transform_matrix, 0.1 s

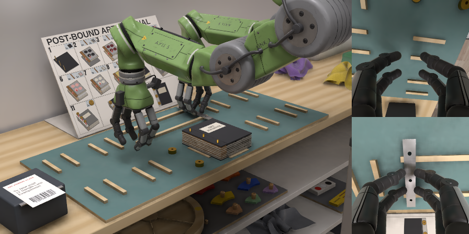R 588 -110 30, 0 0 -100, 0 100 0, 13, tips 18 -15 147, 18 14 146, -18 14 146, -18 -14 147. L 440 229 86, 0 0 -100, -100 -10 0, 32, tips 18 24 147, 18 -24 147, -18 -24 147, -18 24 147. Base. Camera -495 939 626, 69 -62 -38, -67 -74 -2
right matrix: -1.000 0.003 0.002 0.588 0.003 1.000 -0.001 -0.110 -0.002 -0.001 -1.000 0.030; gripper: 0.013; thumb: 0.018 -0.015 0.147; index: 0.018 0.014 0.146; middle: -0.018 0.014 0.146; ring: -0.018 -0.014 0.147
left matrix: 0.096 -0.995 0.004 0.440 -0.995 -0.096 -0.005 0.229 0.005 -0.004 -1.000 0.086; gripper: 0.032; thumb: 0.018 0.024 0.147; index: 0.018 -0.024 0.147; middle: -0.018 -0.024 0.147; ring: -0.018 0.024 0.147
base: 0.000 0.000 0.000

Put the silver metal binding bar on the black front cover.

right matrix: -1.000 0.002 0.002 0.588 0.002 1.000 -0.002 -0.110 -0.002 -0.002 -1.000 0.029; thumb: 0.018 -0.013 0.146; ring: -0.018 -0.014 0.146
left matrix: 0.096 -0.995 0.004 0.441 -0.995 -0.096 -0.004 0.229 0.004 -0.003 -1.000 0.086; gripper: 0.031; thumb: 0.018 0.023 0.146; ring: -0.018 0.023 0.146
